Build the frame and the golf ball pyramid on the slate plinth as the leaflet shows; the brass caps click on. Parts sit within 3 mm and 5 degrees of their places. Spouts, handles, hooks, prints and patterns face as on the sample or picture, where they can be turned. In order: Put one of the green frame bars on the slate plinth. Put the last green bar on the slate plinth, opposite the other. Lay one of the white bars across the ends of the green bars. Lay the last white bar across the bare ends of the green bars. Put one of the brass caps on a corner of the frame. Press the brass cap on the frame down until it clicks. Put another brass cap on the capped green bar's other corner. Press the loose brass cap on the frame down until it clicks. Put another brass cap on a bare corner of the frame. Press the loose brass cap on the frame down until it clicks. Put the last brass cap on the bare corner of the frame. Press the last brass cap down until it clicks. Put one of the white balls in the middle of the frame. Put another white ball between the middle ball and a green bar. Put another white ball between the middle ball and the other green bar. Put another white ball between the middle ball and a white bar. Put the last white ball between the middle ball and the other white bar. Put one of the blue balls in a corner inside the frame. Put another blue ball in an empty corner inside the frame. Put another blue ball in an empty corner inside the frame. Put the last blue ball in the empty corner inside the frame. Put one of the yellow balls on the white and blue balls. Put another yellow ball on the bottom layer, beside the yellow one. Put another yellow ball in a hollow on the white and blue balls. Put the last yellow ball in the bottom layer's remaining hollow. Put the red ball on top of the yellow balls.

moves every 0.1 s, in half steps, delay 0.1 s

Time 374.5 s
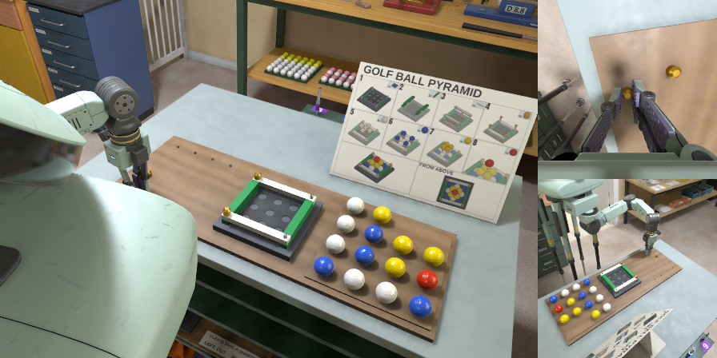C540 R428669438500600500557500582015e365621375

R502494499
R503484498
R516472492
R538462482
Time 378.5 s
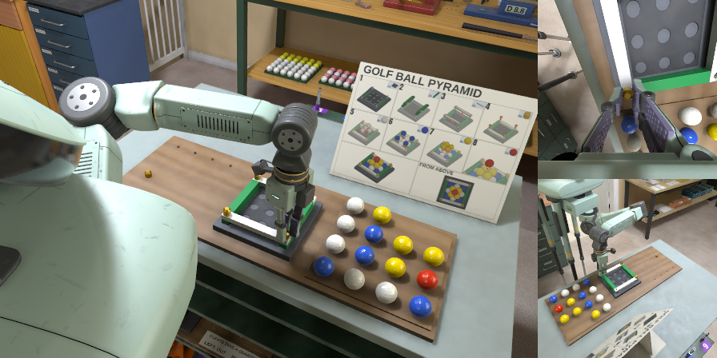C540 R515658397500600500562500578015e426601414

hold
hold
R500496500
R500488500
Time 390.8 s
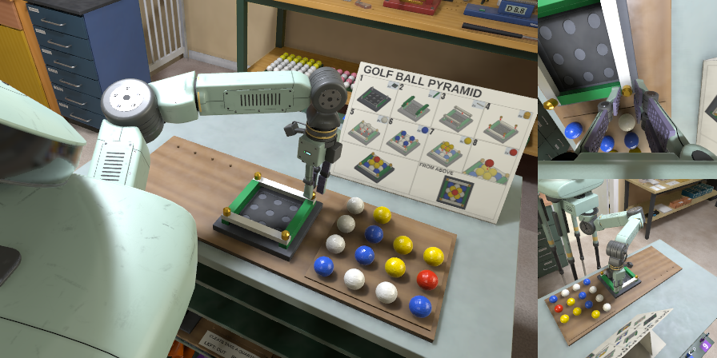C540 R532655429500600500562500578022e443603416

hold
hold
R500500500500500500478
hold
hold
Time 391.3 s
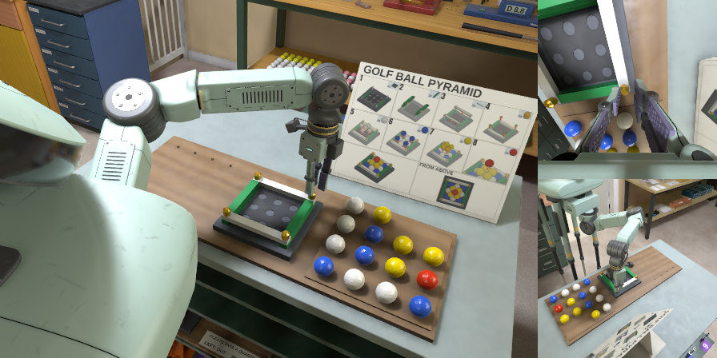C540 R532654430500600500562500578021e444602416

hold
hold
hold
R500502500
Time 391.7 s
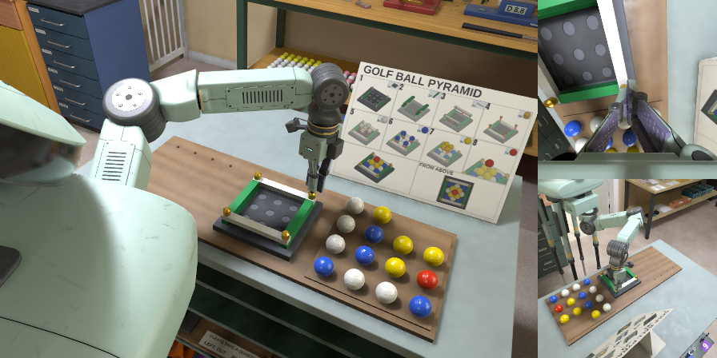C540 R532654430500600500562500578000e444602416

R500506500
R500512500
R500516500
R500518500
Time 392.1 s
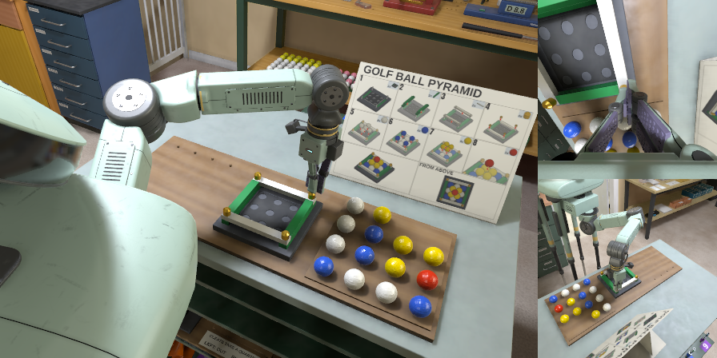C540 R532655430500600500562500578000e444603416

R500526500
R500534500
R499538498
R499542498
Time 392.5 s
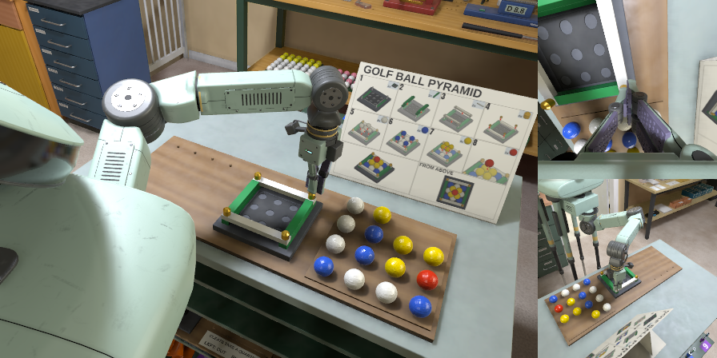C540 R532655430500600501562499578000e443603416

R499544498
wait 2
R499532498
R499520498
R499508498e498508504
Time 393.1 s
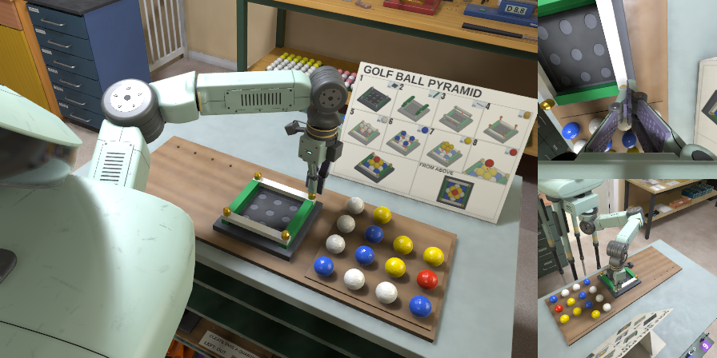C540 R532655430500600501562499578000e443603416

R499496498
R502486496
R507478493502500499540
R521478481500500500540
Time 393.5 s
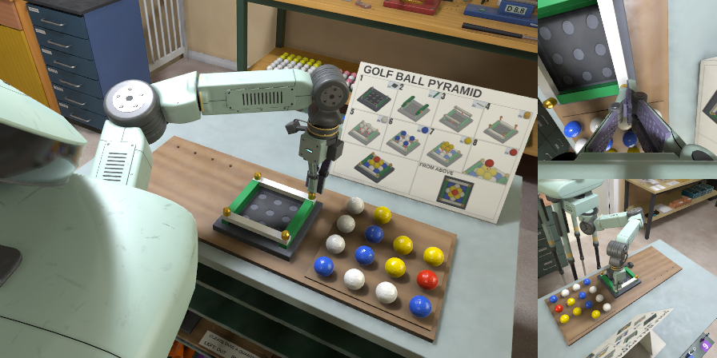C540 R532654430500600500562500578000e444603416

R537480466500500500540
R553490450500500500540
R562502442500500500540
R560516446
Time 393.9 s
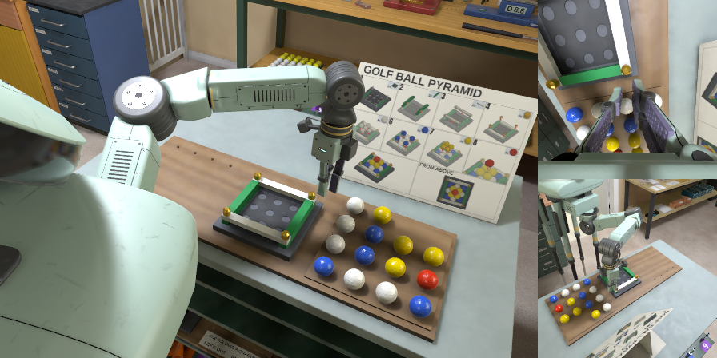C540 R540650423500600500562500578020e450600415

R549524458
R528524474
R511520491
R503512498
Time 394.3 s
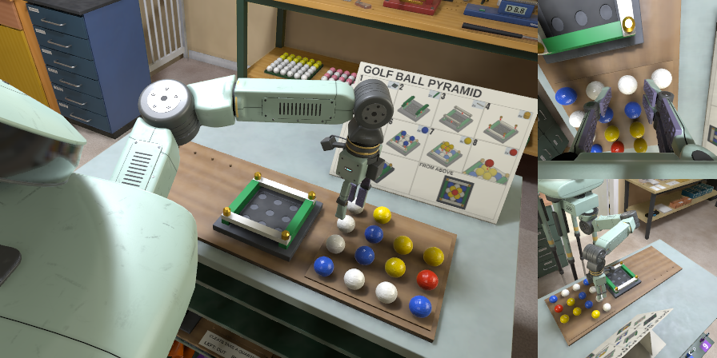C540 R550654414499600500562500578051e460601414

R502506499
hold
hold
hold
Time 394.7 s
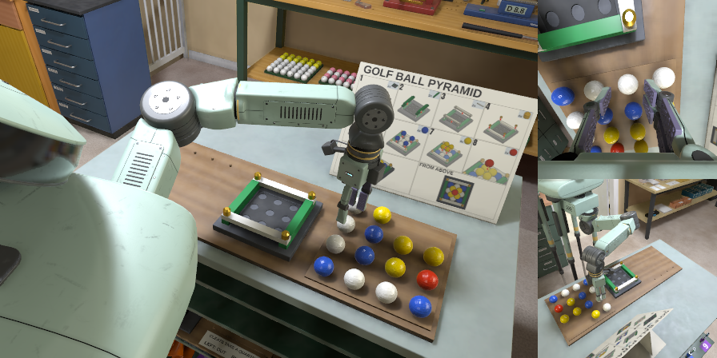C540 R550656413500600500562500578051e460602414

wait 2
R498508501
R499518503
R499530503
R501538502
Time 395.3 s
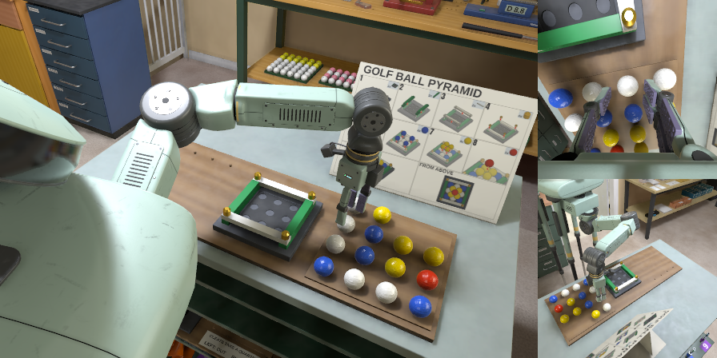C540 R550658413500600500563500578051e460602414

R500534500
R500522500
R500510500
R500504500
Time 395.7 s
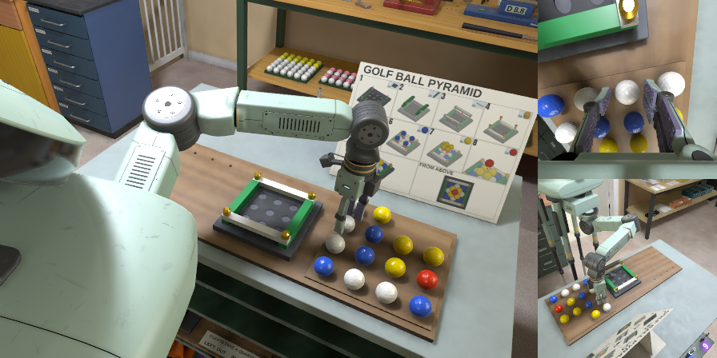C540 R550665414500600500562500578051e460605415

R500502500500500500460
R500500500500500500460
R500500500500500500460
R500500500500500500460
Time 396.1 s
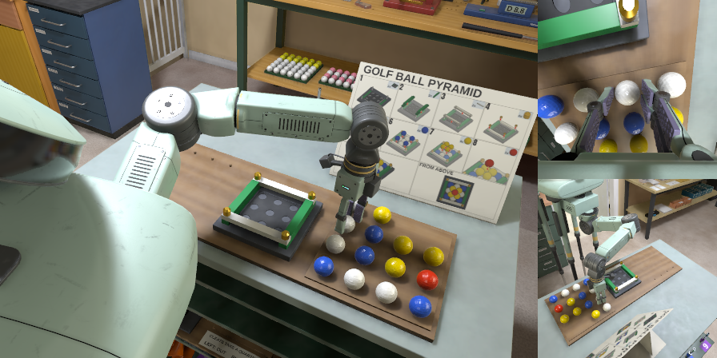C540 R550665413500600500562500578040e460605416

R500500500500500500490
R500500500500500500490
R500500500500500500490
hold
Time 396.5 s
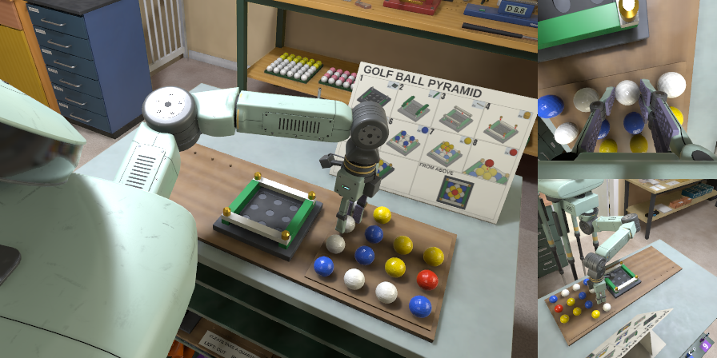C540 R550665413500600500562500578038e460605416

R500498500
R498488501
R494476502
R476460504
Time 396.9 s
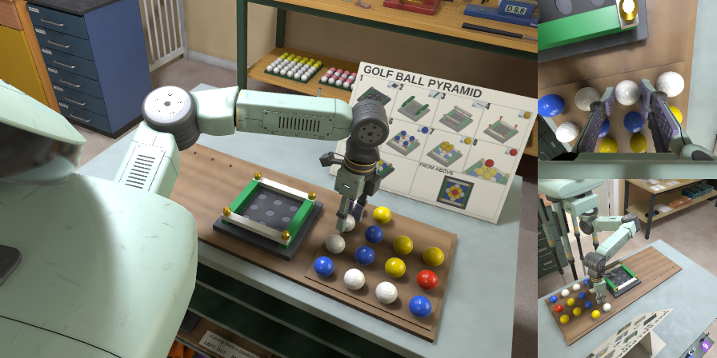C540 R550663414500600500562500578038e460605415

R456448505e458498506
R431452512e437512513
R413462517500498500500e416504508
R402472519e406494500
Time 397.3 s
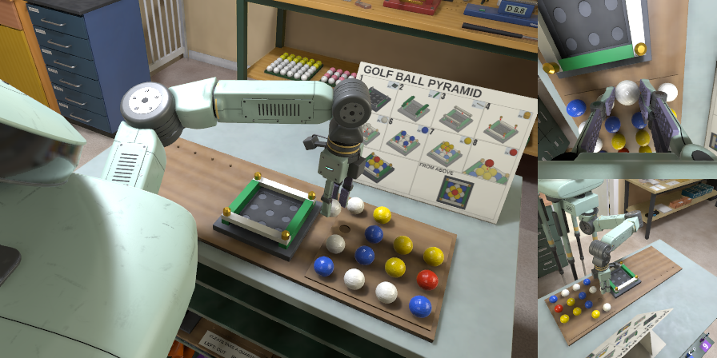C540 R539653416501600501562499578038e451604416

R397480518498498501500e403496495
R398492517
R403502516499498503500
R422518513
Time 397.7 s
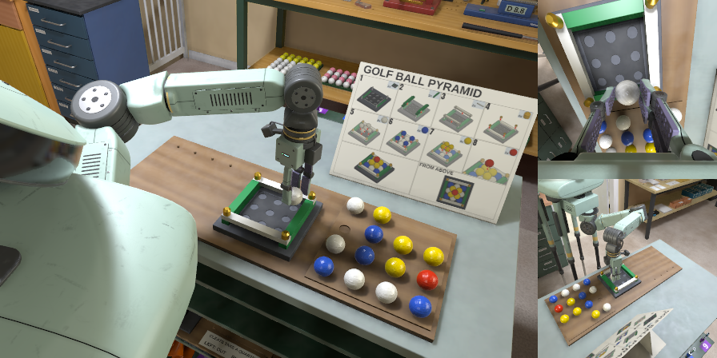C540 R517650420501600501561499579038e430603415

R451534509
R474544505
R492540503
R498530501
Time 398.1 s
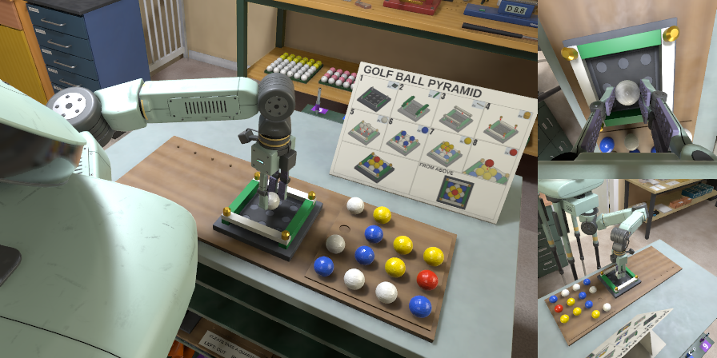C540 R507657421500600500561500579038e418606414

R502518499
hold
R500502500
hold
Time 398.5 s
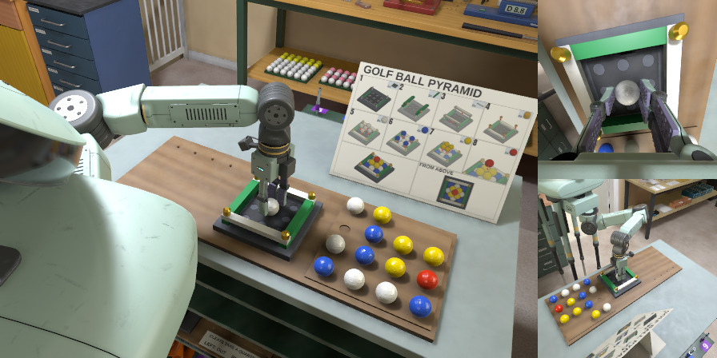C540 R507661421500600500561500579038e418608415

hold
R500500500500500500510
hold
hold
hold
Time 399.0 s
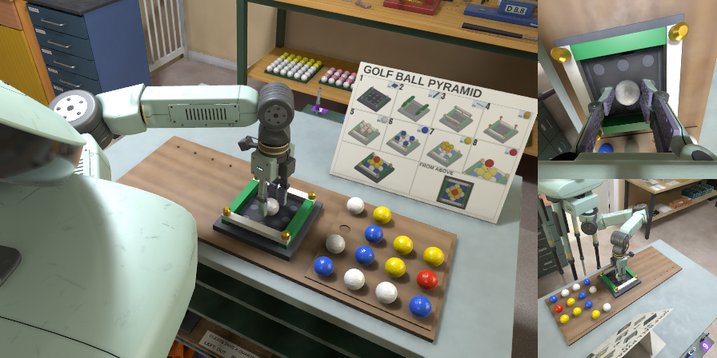C540 R507661421500600500561500579046e418608415

R500498500
R500490500
R502478499
R507466496e509492499
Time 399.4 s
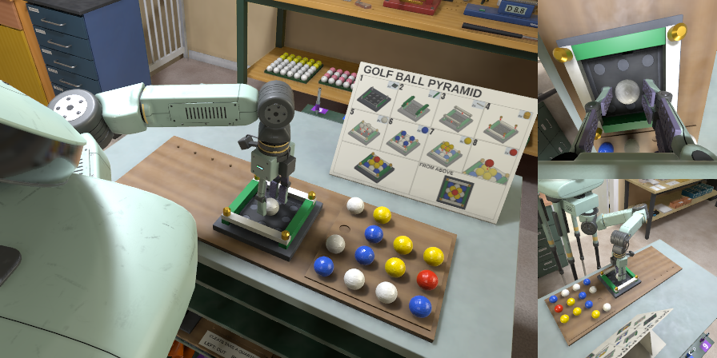C540 R507659421500600500561500579048e418608414

R518462488500500500503
R540466473
R563474458
R578484448
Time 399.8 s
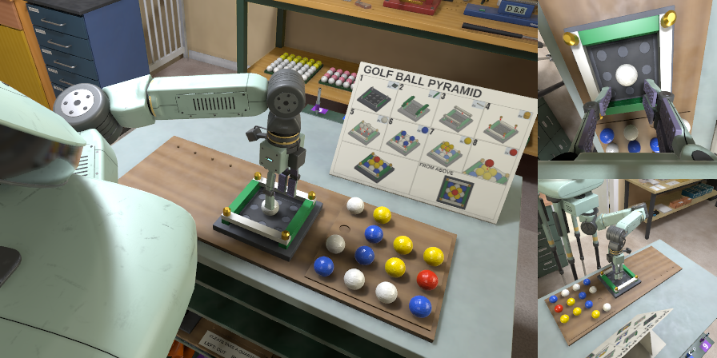C540 R514652417500600500561500580051e423605414

R583492447
R583500445
R582506446499500498500e583498502
R570514454
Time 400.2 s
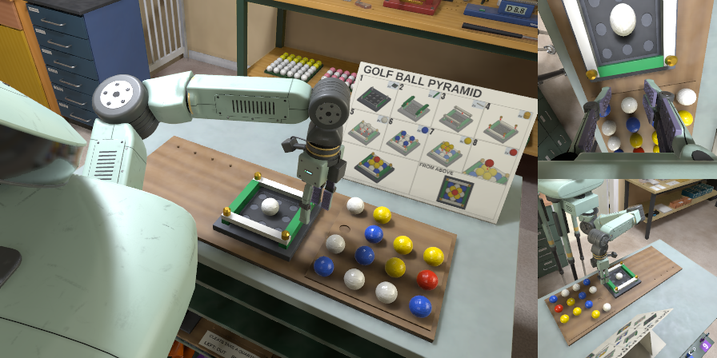C540 R531650405499600500561500579051e440600415

R558522461
R535524477
R517520489
R503512498
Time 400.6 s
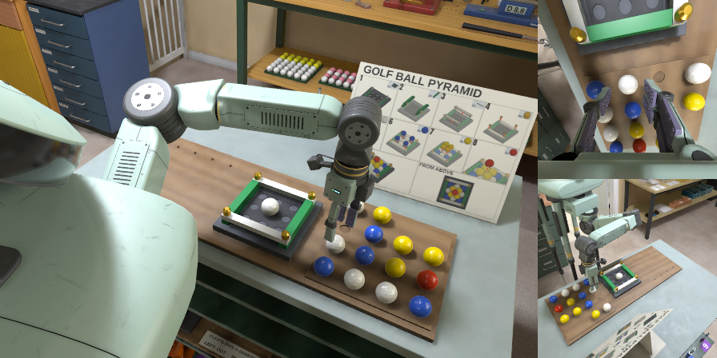C540 R542655398500600500561500579051e453601415

R502506499
hold
hold
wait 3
R498508501
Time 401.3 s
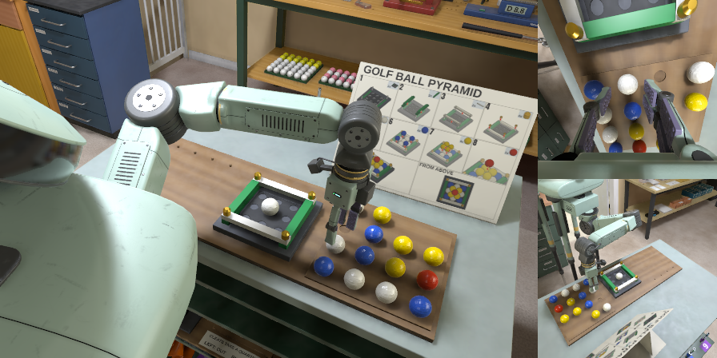C540 R542656398500600500561500579051e454602415

R499516503
R501526502
R500532500
R500530500
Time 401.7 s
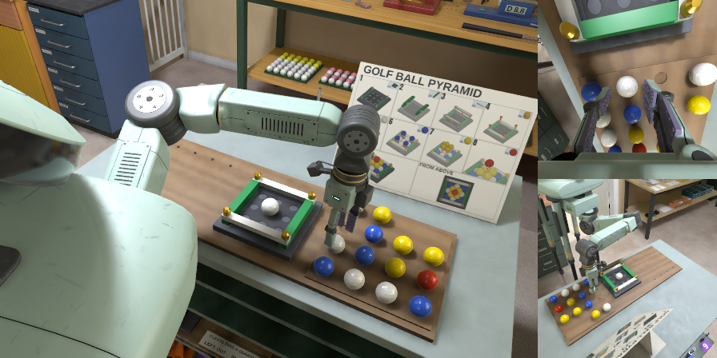C540 R542659398500600500561500579051e454603416

R500520500
R500510500
hold
R500500500
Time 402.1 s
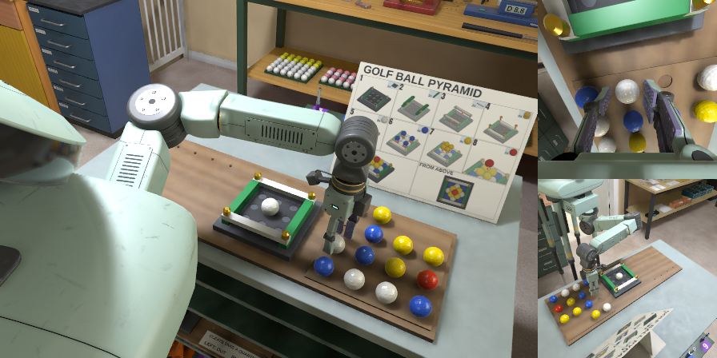C540 R542664398500600500561500579051e454605416

R500500500500500500460
R500500500500500500460
R500500500500500500460
R500500500500500500460
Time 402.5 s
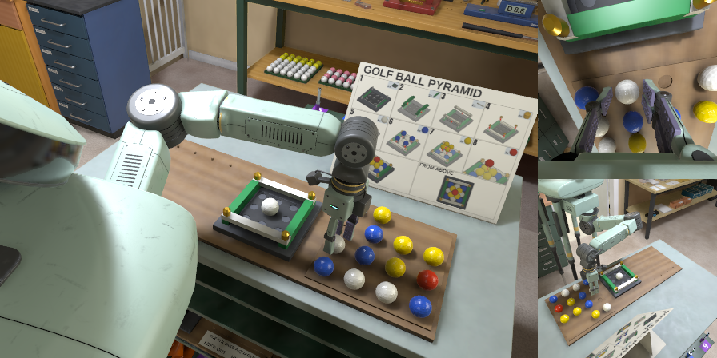C540 R542664398500600500561500579044e454605416

R500500500500500500460
hold
hold
hold
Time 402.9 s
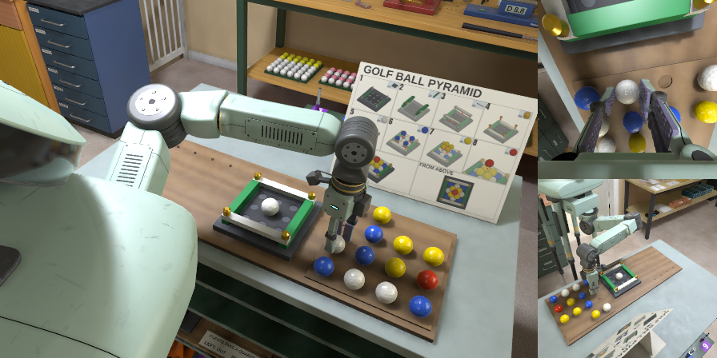C540 R542664398500600500561500579038e454605416

R500498500
R498488501
R493476504
R477460515502500499500
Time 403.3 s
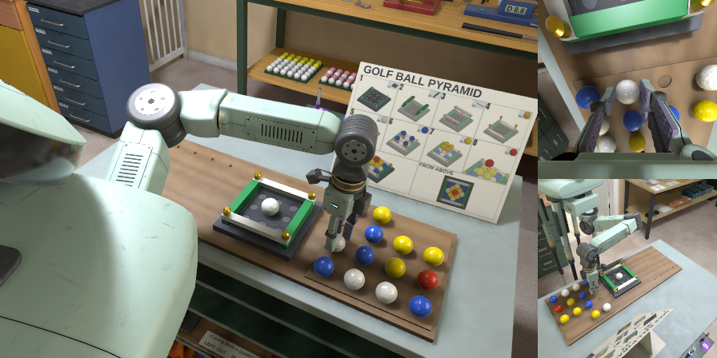C540 R542662399500600500561500579038e454604416

R457450529503500498500
R437452542507500496500e426488497
R423460551510500493500
R421474555510500493500
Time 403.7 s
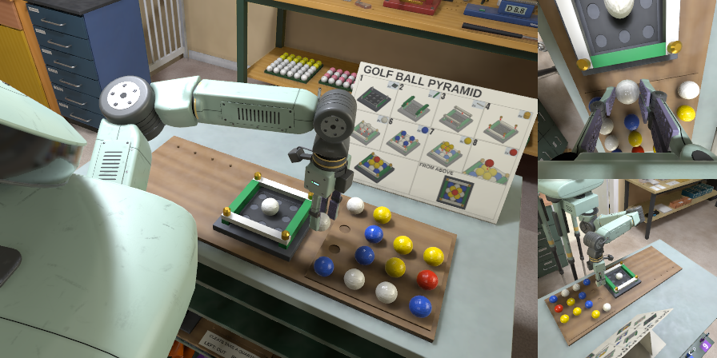C540 R532653406503600504561495579038e443601415

R426486551510500493500
R443508538
R463528524
R484538513
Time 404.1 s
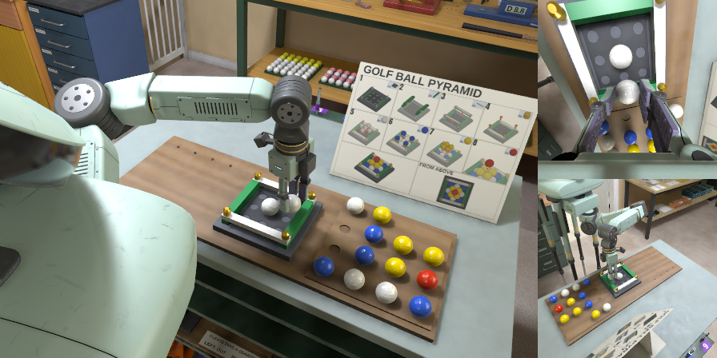C540 R518652415508599509560488579038e424601413

R495538503
R499530498
R500520500e499512506
Re499510506
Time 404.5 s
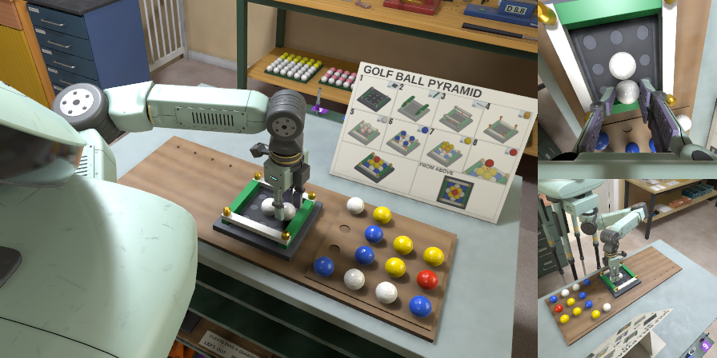C540 R516659416507599509560488579038e422604414

hold
R500500500
hold
R500500500502500499510
R500500500502500499506
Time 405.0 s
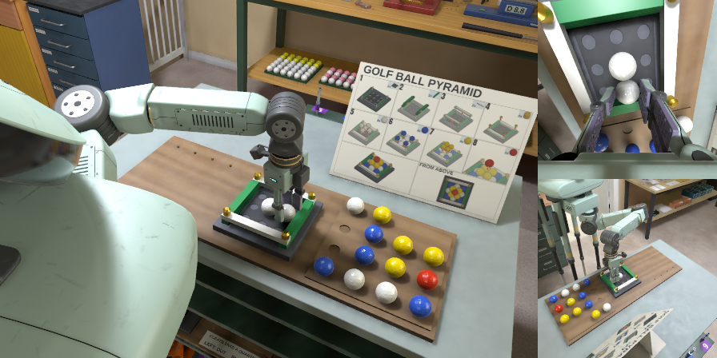C540 R516660416507599509560488579038e422606415

R500500500500500500500
hold
R500498500
R500490500
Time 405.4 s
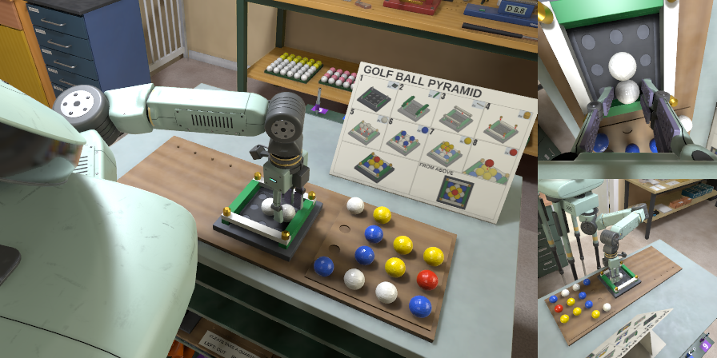C540 R516660416507599510560488579044e422606415

R503478501
R511464502
R524456508500500500507
R552462516497500502500
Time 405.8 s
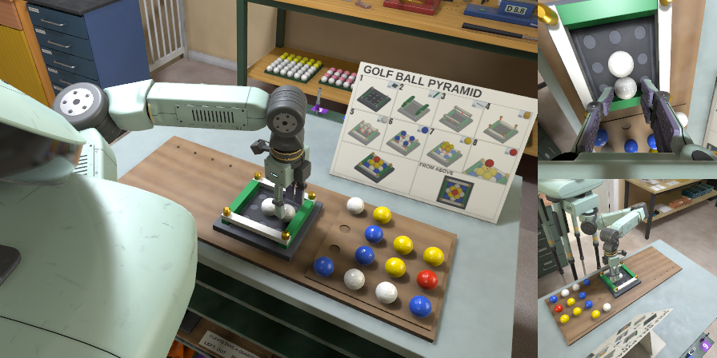C540 R517655416508599510560488579044e423604414

R578474523493500504500
R594488526493500507500
R598498528494500506500
R598504528493500504500e612518502
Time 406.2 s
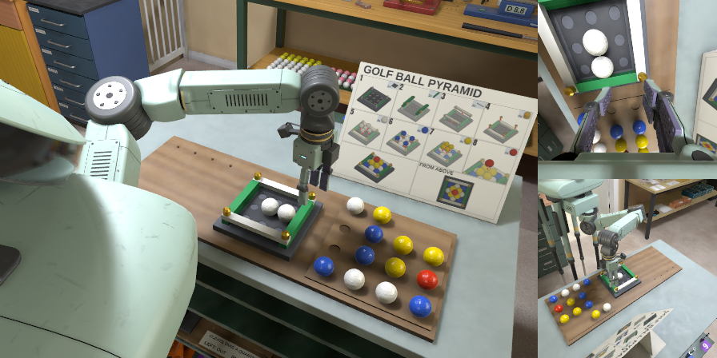C540 R532649421504600505561493579051e440601415

R596512530493500504500e613526497
R585522527495500503500
R571528520
R542528513
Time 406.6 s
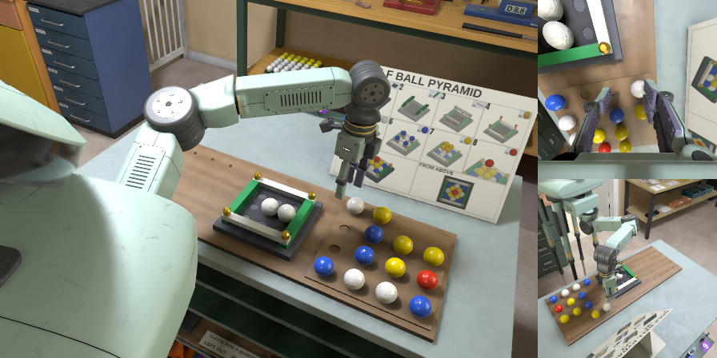C540 R552651427500600500561500579051e464605415

R520524508502500499500
R507514503
R503506501
hold
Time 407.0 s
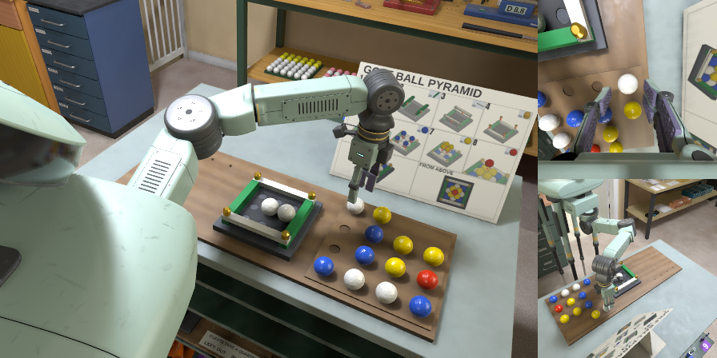C540 R558656428500600500561500579051e470608414

hold
hold
R500502500
hold
hold
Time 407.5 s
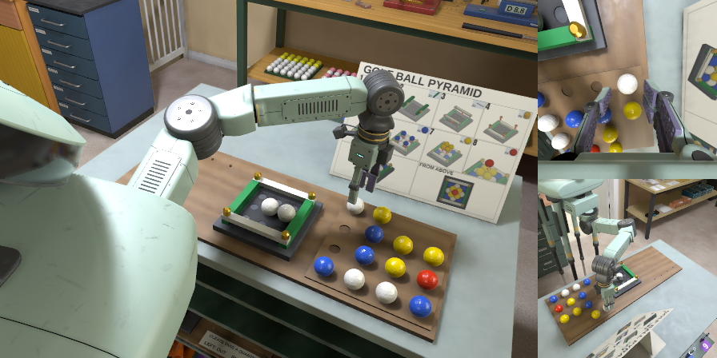C540 R558656428500600500561500579051e470608414

hold
R500506500
R498514501
R498526501
R499534503
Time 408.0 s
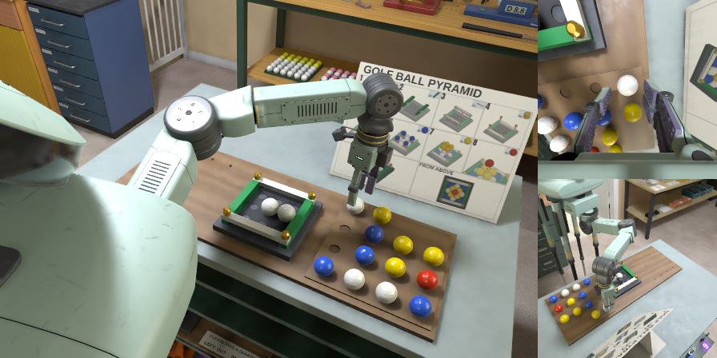C540 R558658429500600500561500579051e470609414

R501530502
R500520500
hold
R500502500
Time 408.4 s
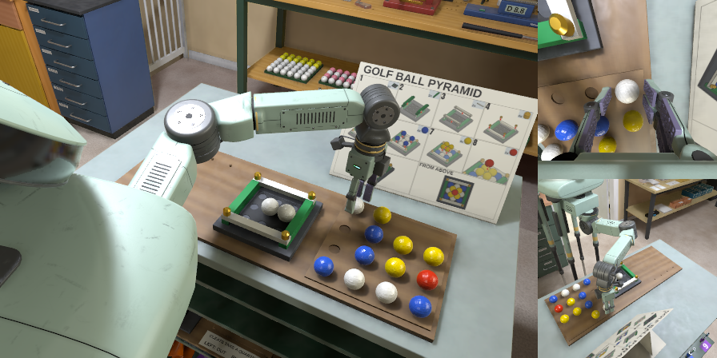C540 R558664429500600500561500579051e469612416

R500500500500500500460
R500500500500500500460
R500500500500500500460
R500500500500500500460
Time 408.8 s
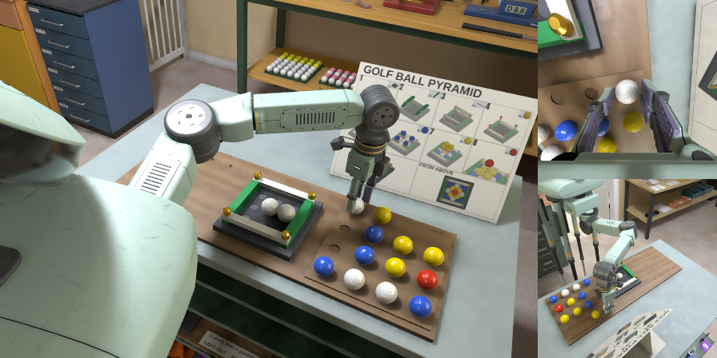C540 R558664429500600500561500579039e469612416

R500500500500500500490
R500500500500500500490
R500500500500500500490
hold
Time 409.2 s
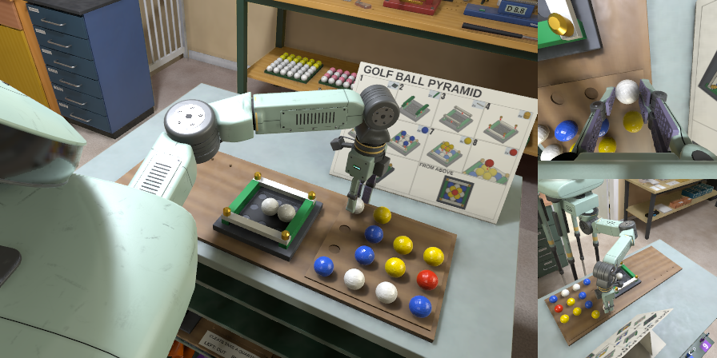C540 R558664429500600500561500579038e469612416

R500498500
R500488500
R497476499
R483458499
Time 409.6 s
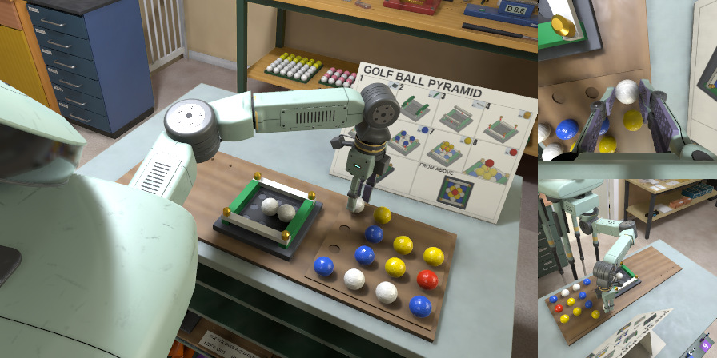C540 R558662429500600500561500579038e469611415

R466444499
R440442497502498499500
R420450495503496498500
R406462495503494498500
